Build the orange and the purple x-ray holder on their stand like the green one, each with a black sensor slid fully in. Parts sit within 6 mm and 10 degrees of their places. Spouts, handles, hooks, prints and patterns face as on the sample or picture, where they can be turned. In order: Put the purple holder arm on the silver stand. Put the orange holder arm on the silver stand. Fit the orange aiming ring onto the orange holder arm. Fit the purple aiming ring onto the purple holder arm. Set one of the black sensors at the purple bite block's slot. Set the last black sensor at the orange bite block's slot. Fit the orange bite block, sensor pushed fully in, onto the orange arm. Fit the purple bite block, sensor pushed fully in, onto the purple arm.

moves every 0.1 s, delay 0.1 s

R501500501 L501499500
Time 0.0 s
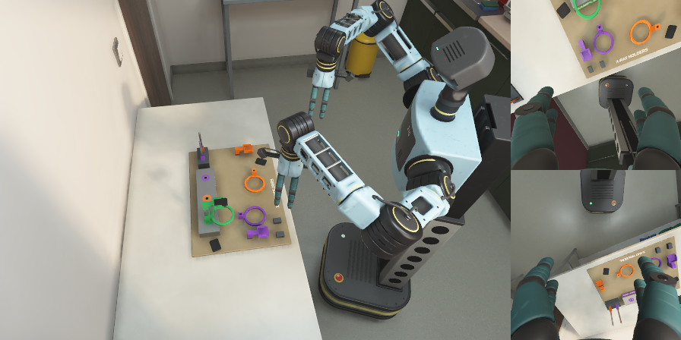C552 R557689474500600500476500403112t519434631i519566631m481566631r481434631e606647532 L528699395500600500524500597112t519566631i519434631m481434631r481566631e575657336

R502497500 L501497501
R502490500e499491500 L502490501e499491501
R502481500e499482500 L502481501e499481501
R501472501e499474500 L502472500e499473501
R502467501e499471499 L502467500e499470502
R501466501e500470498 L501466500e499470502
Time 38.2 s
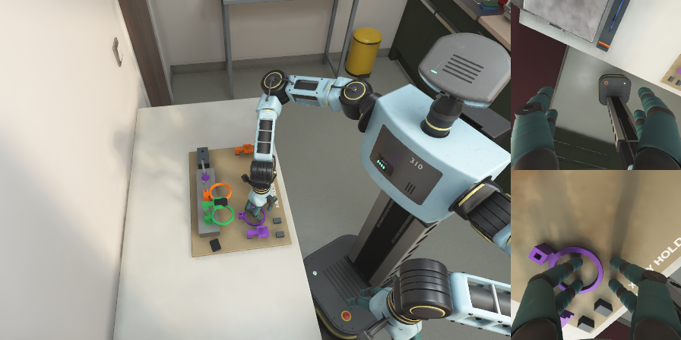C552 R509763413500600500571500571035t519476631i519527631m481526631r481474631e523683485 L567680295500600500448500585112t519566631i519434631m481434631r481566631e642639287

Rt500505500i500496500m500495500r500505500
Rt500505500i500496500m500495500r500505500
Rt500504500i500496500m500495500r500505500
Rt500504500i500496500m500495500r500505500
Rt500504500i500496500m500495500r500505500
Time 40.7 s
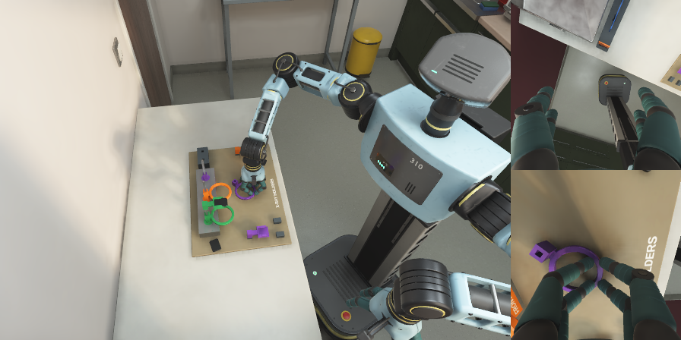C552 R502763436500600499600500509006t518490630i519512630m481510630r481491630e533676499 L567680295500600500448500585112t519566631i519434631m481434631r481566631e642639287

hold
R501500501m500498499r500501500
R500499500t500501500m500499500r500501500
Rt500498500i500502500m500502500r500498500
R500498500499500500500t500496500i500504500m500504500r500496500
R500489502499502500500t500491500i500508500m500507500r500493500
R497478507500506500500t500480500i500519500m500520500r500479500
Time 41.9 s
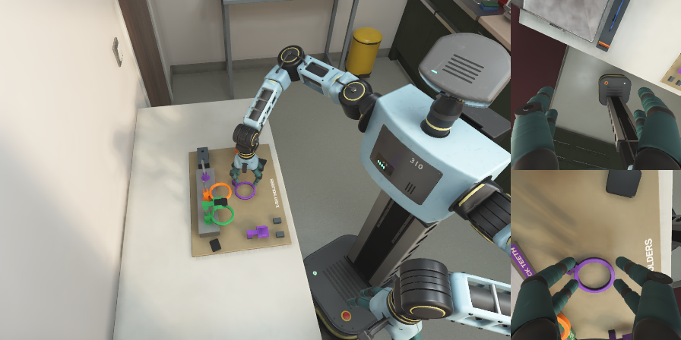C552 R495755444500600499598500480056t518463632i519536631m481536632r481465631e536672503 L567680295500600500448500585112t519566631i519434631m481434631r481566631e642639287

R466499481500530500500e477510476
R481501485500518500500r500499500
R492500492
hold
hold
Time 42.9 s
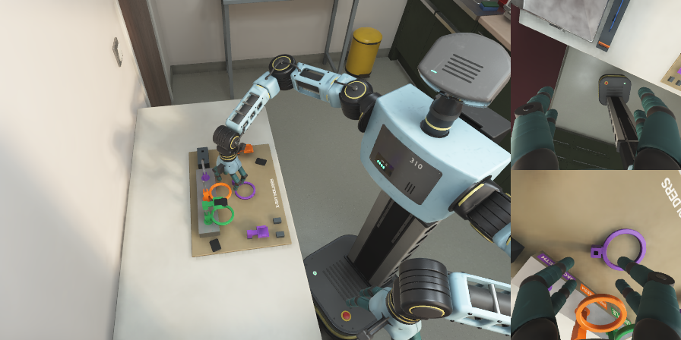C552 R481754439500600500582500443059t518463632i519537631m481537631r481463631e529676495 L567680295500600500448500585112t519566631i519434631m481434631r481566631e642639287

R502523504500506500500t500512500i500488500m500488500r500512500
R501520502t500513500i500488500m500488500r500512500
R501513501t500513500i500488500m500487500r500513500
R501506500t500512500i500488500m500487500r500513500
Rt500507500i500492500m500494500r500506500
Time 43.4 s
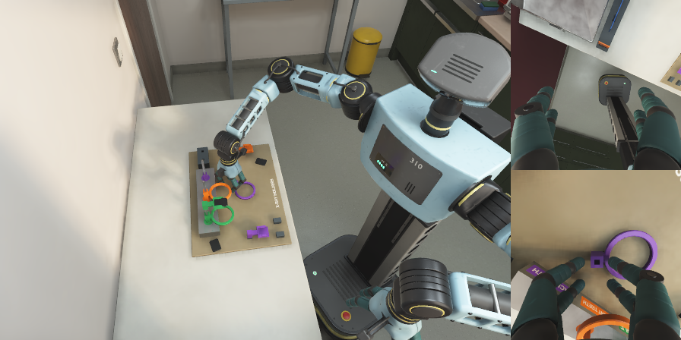C552 R481761440501600500578499438027t518480632i519523631m481522631r481478631e528678494 L567680295500600500448500585112t519566631i519434631m481434631r481566631e642639287

Rt500504500i500494500m500494500r500506500
Rt500506497i500493497m500494497r500506497
Rt500512494i500483492m500485493r500515493
Rt500514494i500480491m500483492r500517492
Rt500512495i500481492m500489495r500511495
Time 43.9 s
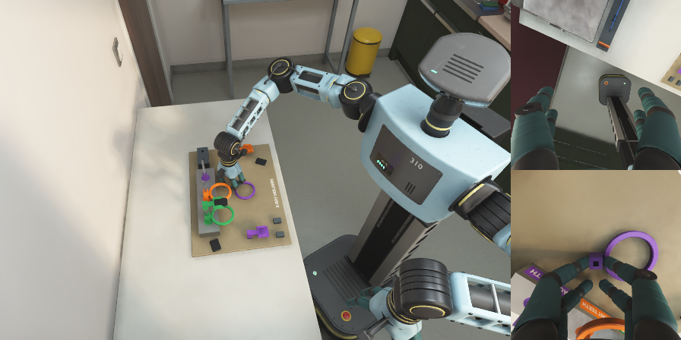C552 R481762440500600500578499438016t518486631i519518632m481510629r481490629e528678494 L567680295500600500448500585112t519566631i519434631m481434631r481566631e642639287

Rt500513494i500478490m500490495r500510495
hold
R501494500
R501485500i500477490m500490495
R500473500i500476489m500489494r500511494
R499465500500499501500t500513495i500474488m500488494r500512494
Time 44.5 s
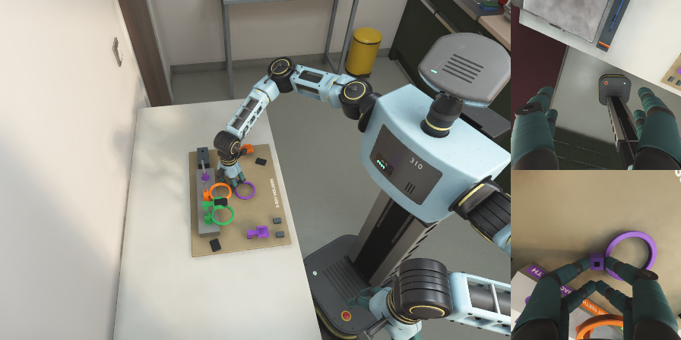C552 R481760440501600499578499438014t518488630i519518631m481506627r481494627e529677494 L567680295500600500448500585112t519566631i519434631m481434631r481566631e642639287

R498459500500497501500t500510496i500479490m500491495r500509495
R496456500500494500500t500511496i500477489m500488494r500511494
R493454500501491500500t500512495i500476488r500512493
R489452499500487500500r500512494
R481453498500480500500i500477489
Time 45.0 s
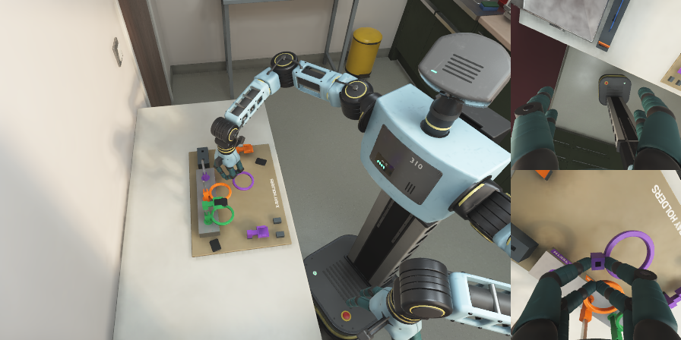C552 R480744440500600500582500442011t518489630i519516631m481506627r481494627e530673497 L567680295500600500448500585112t519566631i519434631m481434631r481566631e642639287

R472456498500471499500
R463463497500463499500
R457472497500456500500t500511496i500478490m500489495r500511495
R459482496500457500500
R466491497500464501500e482497473
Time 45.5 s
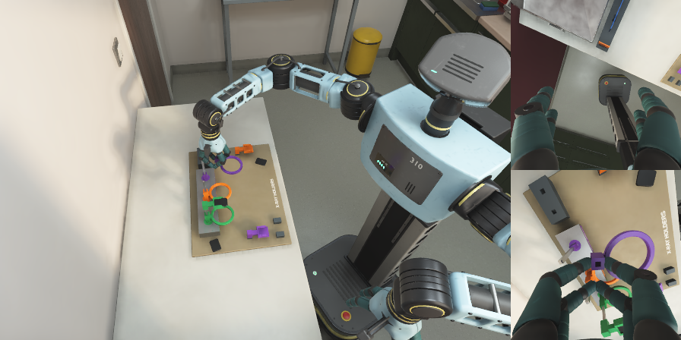C552 R468727439501600499598499481011t518489630i519516631m481506627r481494627e525672490 L567680295500600500448500585112t519566631i519434631m481434631r481566631e642639287

R477497498501475501500e488497480
Rt500510496i500480491m500491495r500509495
Ri500481492m500492496r500508496
Rt500507497i500484493m500495497r500505497
Rt500503499i500490496m500501500r500499500
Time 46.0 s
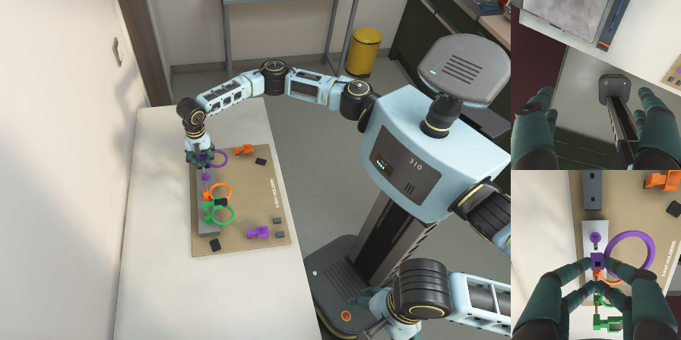C552 R458725438501600500599499515012t518488630i519516631m481506628r481494628e520672483 L567680295500600500448500585112t519566631i519434631m481434631r481566631e642639287

Rt500502500i500492497m500502501r500498501
R500500501500500499500i500491496m500501500
R498500506501500495500t500504499m500499500r500501500
R497501510501500490500t500506498i500490496
R498502508501499491500i500491497
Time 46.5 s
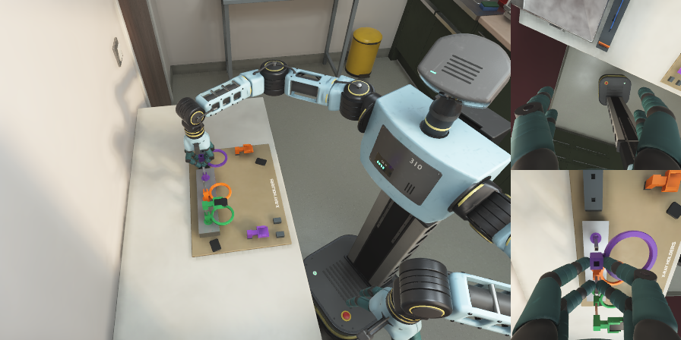C552 R457725439502600500599498515013t518486631i519515630m481508628r481492629e520672482 L567680295500600500448500585112t519566631i519434631m481434631r481566631e642639287

R500504505
R501507501
R502509501i500492498
R502513500t500505499m500500499r500501500
R501515500m500501500r500499500
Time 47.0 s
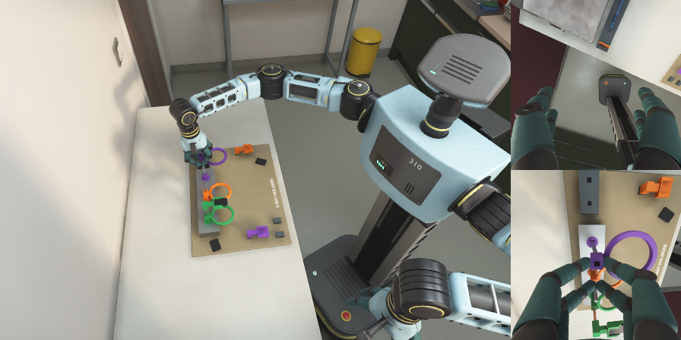C552 R457727441510599501598490516013t518487631i519516631m481507628r481493629e518672478 L567680295500600500448500585112t519566631i519434631m481434631r481566631e642639287

R501512500
hold
Ri500490497m500499500r500501500
Rt500505498i500490496m500498499r500502499
Rt500506498i500489496m500497499r500503499
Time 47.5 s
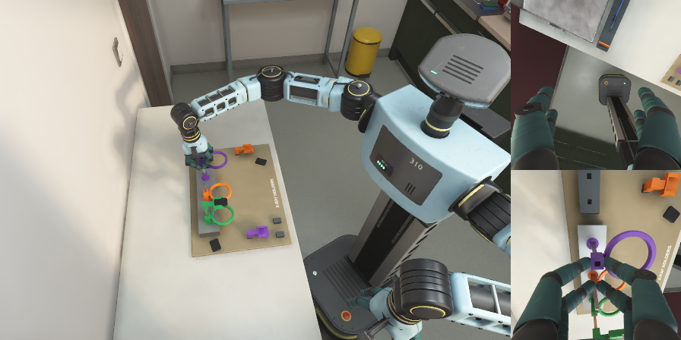C552 R457731441510599502598490516013t518487631i519516631m481508628r481492629e518674478 L567680295500600500448500585112t519566631i519434631m481434631r481566631e642639287

Ri500488496m500497499r500503499
R501507500t500507498i500487495m500496499r500504499
R501518500m500497499
R501531501t500506498i500488495r500503499
R501541501i500489496m500498499r500502499
R501542501t500505498i500490496m500499499r500501499
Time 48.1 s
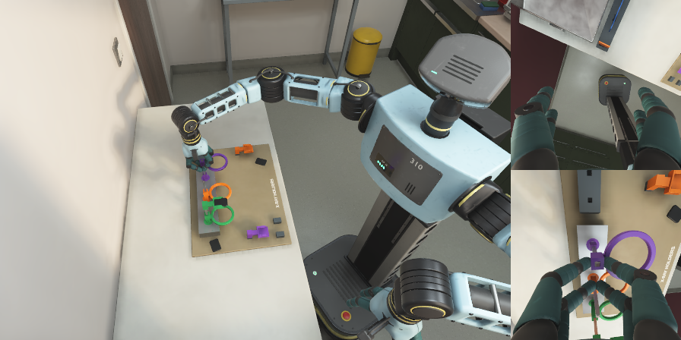C552 R457736441510599502598490516012t518488631i519516631m481507628r481493629e518675478 L567680295500600500448500585112t519566631i519434631m481434631r481566631e642639287

R501537501t500504499i500490497m500500499r500500499
R501527501m500499500
Rt500505498i500488496m500498499r500502499
R501507501t500506498i500487495m500496499r500504499
hold
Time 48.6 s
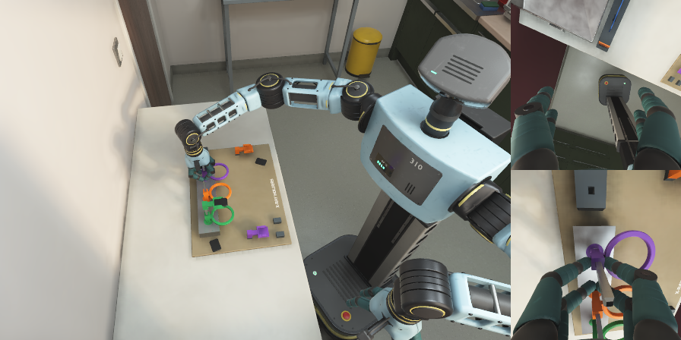C552 R457748441510599502598490516012t518488631i519516631m481507628r481493628e518679476 L567680295500600500448500585112t519566631i519434631m481434631r481566631e642639287

Rt500507497i500486495m500496498r500505498
Rr500504498
Rt500505498i500490497m500497499r500503499
R500502500t500502500i500497499m500499500r500501500
R501500500t500499500i500501500m500501500r500499500
Rt500497500i500503500m500503500r500497500
R501498501t500495500i500505500m500505500r500495500
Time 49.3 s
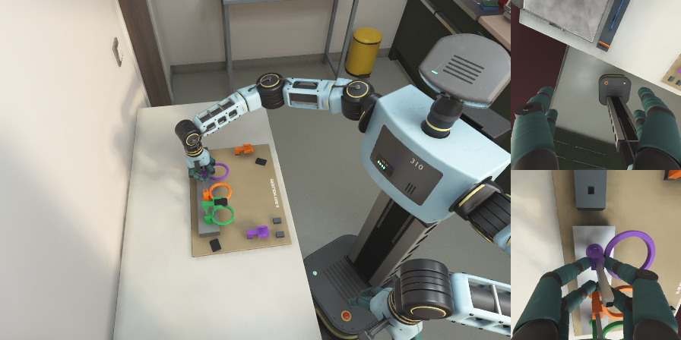C552 R457748441510599502598490516014t518487631i519517630m481507628r481493629e518680475 L567680295500600500448500585112t519566631i519434631m481434631r481566631e642639287

R501489501t500482500i500518501m500519502r500481502
R501478501t500484500i500521500m500520502r500480502
R502464500t500489500i500511500m500517502r500483502
R502456500i500501500
R502457500m500505501
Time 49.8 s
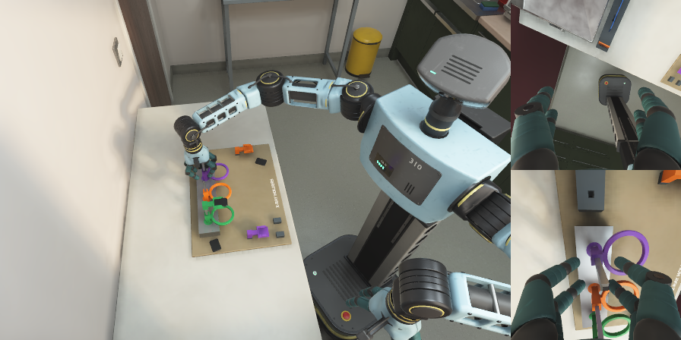C552 R457743441510599501598490516049t518470631i519535631m481525630r481474630e518678477 L567680295500600500448500585112t519566631i519434631m481434631r481566631e642639287

R501465500r500498500
R501478500i500498500
Rr500499500
hold
hold
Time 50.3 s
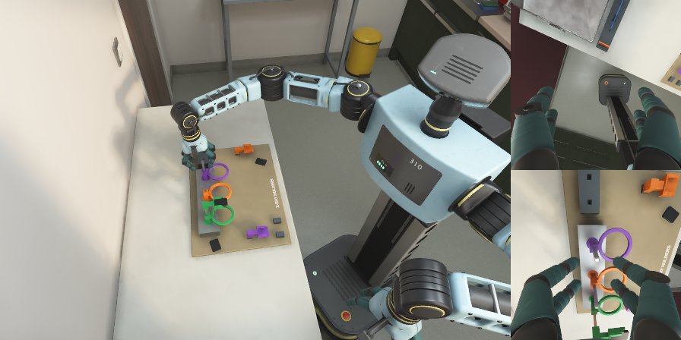C552 R457730441510599501598490516045t518470631i519531631m481530631r481470631e518674479 L567680295500600500448500585112t519566631i519434631m481434631r481566631e642639287

hold
Rt500498501i500501501m500502501r500498501
Rt500489502i500510502m500511502r500489502
Rt500480502i500523502m500523502r500477502
Rt500473500i500528500m500529500r500469500
Rt500475498i500527498m500527498r500473498
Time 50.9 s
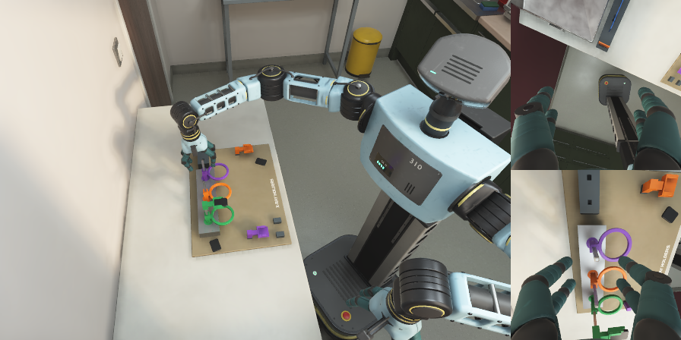C552 R457730441510599501598490516072t518455634i519544633m481544634r481456633e518674478 L567680295500600500448500585112t519566631i519434631m481434631r481566631e642639287

Rt500483497
hold
Rt500497499
hold
R502493497t500513500i500488500m500489500r500512500
R504482492500499501500i500488500
